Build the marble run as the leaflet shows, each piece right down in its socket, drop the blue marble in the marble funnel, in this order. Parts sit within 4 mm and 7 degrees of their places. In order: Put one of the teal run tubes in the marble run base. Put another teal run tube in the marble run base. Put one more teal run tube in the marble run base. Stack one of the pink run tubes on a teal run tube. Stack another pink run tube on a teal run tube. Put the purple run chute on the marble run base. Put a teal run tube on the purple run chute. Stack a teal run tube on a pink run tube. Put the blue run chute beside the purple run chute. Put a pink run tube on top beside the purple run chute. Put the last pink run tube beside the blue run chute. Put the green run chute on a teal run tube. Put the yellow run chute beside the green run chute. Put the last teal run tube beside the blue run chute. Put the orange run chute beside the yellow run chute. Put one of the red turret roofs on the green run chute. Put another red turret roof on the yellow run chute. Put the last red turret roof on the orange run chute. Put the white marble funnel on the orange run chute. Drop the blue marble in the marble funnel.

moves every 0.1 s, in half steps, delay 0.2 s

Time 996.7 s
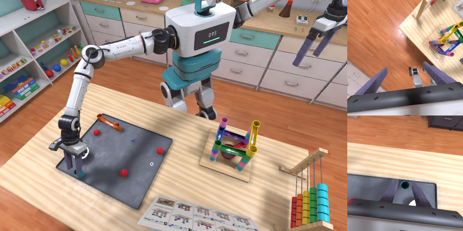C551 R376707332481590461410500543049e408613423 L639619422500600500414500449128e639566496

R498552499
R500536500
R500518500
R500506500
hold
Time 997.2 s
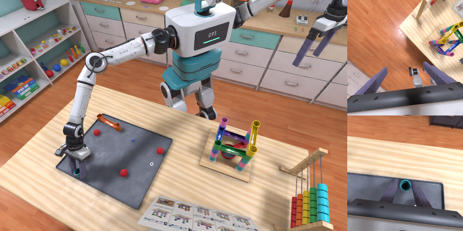C551 R376719331482590461409500543049e412617416 L639619422500600500414500449128e639566496

hold
R500500500500500500460
R500500500500500500460
R500500500500500500460
hold
R500500500500500500460
hold
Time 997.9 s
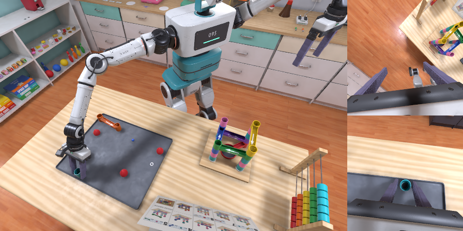C551 R376720331482590461410500543033e412617416 L639619422500600500414500449128e639566496

R500484500
R500458500
R517438507503498497500
R543432516512494495500e476478543
R569438527519490493500e481486538
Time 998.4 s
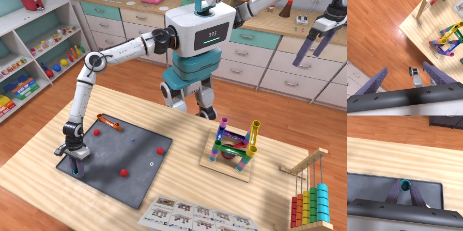C551 R376714331482590461409500542032e409614420 L639619422500600500414500449128e639566496

R588454536521488491500e487488532
R599468541524486490500e493492519
R606476544525486490500
R608480544525486490500
R606482545523484492500
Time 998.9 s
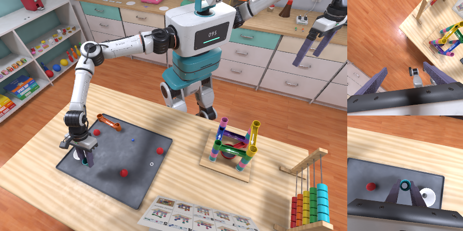C551 R398700340491597476406500533032e406611428 L640619422500600500414500449128e639566496

R606482545521484493500
R608484544520486495500
R609486542518486495500
R606486544518486495500
R604484543516486496500
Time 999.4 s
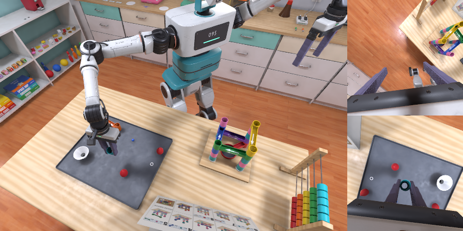C551 R423695351498600492402499521032e407610427 L639618422500600500414500449128e639566496

R605484541511486497500
R603484539507486498500
R602482536504486499500
R602480536504486499500
R603478534501484498500
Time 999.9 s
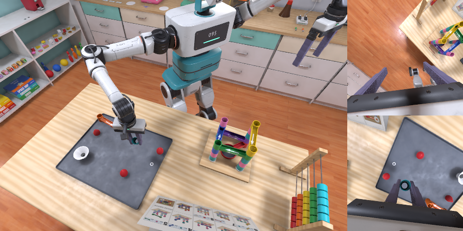C551 R455690363500600504400500506032e410612419 L639619422500600500414500449128e639566496

R602474530496484499500
R600472529494486498500
R600470527492486498500e539508448
R601466524490486497500e546504444
R601464524488486499500e556502441
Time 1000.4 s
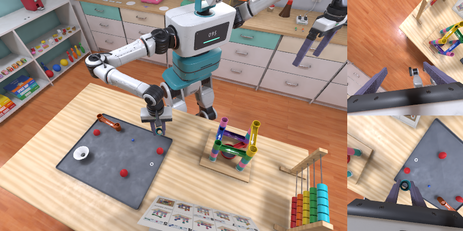C551 R483683372500600501400500492032e419616407 L639619422500600500414500449128e639566496

R601464524486486498500
R602464522483486495500
R602466520481486495500
R604472520479486494500
R606476521479486492500
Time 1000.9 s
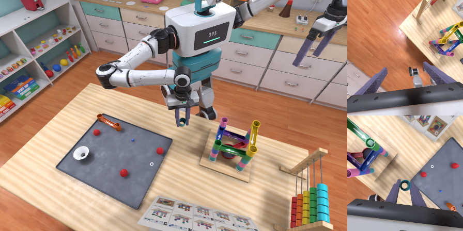C551 R508674377502599489402499480032e433617394 L639619422500600500414500449128e639566496

R608480521477484492500
R608484521475484491500e603494466
R601488519477486492500e598490475
R586494517482488491500
R559496512488492492500
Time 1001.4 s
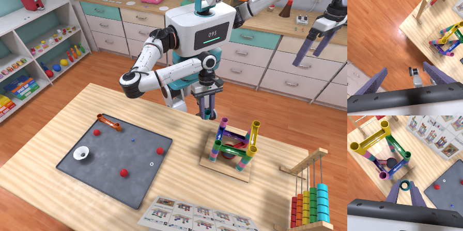C551 R540668384511594467406499466032e465615380 L639619422500600500414500449128e639566496

R527498507
hold
hold
hold
hold
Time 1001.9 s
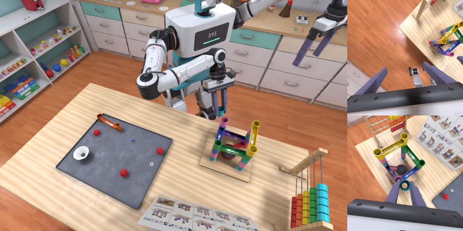C551 R551667386517590460408500461032e473616379 L639618422500600500414500449128e639567496

R520508495
R538516492
R539522492
R531522494
R518522496
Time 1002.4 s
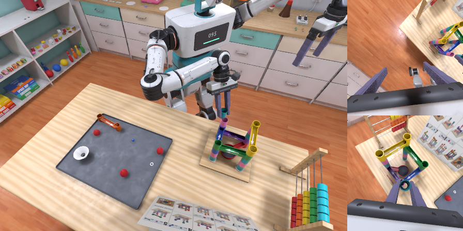C551 R557670385516590461408500462032e478617379 L640619422500600500414500449128e639567496

R506520500
R500516500
R498514499
R500512500
R500510500
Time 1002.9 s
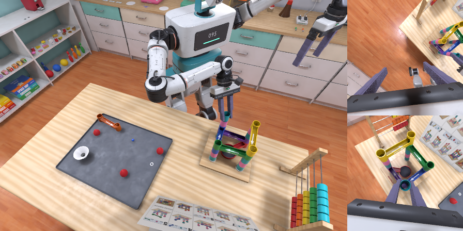C551 R559675384517590460408500461032e480619379 L639619422500600500414500449128e639567496

R500506500
hold
hold
R500506500500500500515
hold
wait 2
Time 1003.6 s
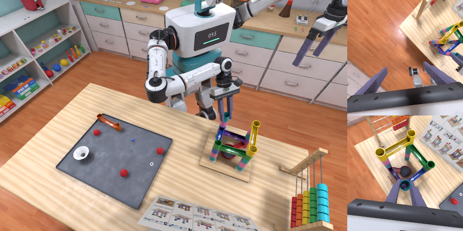C551 R559676384517590460408500461032e480620379 L639618422500600500414500449128e639567496

hold
hold
R500486500
R500462500
R485442500503498503500
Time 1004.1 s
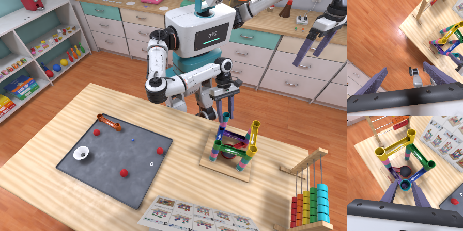C551 R559676384517590460408500461047e480620379 L639619422500600500414500449128e639567496

R458432503509494505500
R429440501513492506500
R406458501516490509500
R394474500518488509493e393484520
R390486499518488509500
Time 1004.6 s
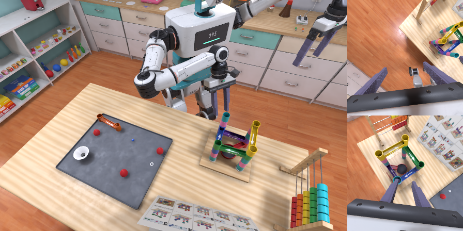C551 R545661385515594469410500456047e466613380 L639619422500600500414500449128e639567496

R389496497518488511500
R388504499518488511500
R388512499516488511500
R388520499514490510500
R390526499513490512500
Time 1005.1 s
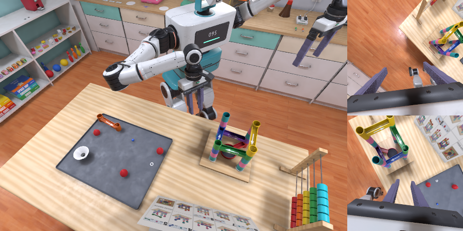C551 R514660384510599486416501446040e435613392 L640619422500600500414500449128e639566496

R394532500513488512500
R395540505512488509500
R397544507510488509500
R398544509510488509500
R399546512508488508500
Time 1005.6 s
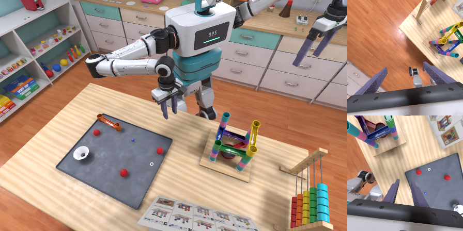C551 R485669385502600498422501437040e414613412 L639619422500600500414500449128e639566496

R400546516506488508500e462488579
R401546521506488508500e469492576
R402546523506488508500
R401546527504488507500
R403544529505488505500
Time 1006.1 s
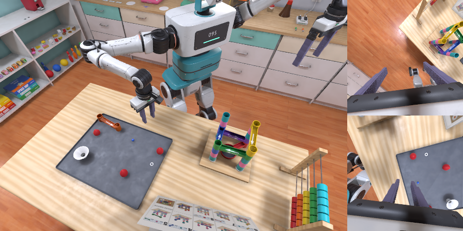C551 R458682390495600505430500429040e404610435 L639618422500600500414500449128e639566496

R404542532503488505500
R404540534503488505500
R403538536503488503500e498484570
R401536535501488502500e502486567
R401536535501486504500e505484559
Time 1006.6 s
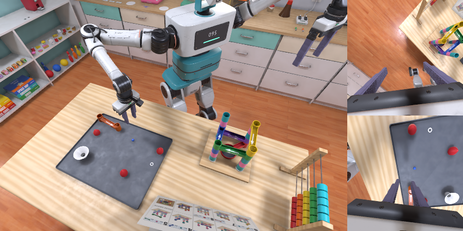C551 R434693398491599508438500422040e401604451 L639619422500600500414500449128e639566496

R401534535501486504500e505488549
R404536534501488502500e504490545
R413538530501490502500e504496532
R430538522501490502500e501504519
R455528513
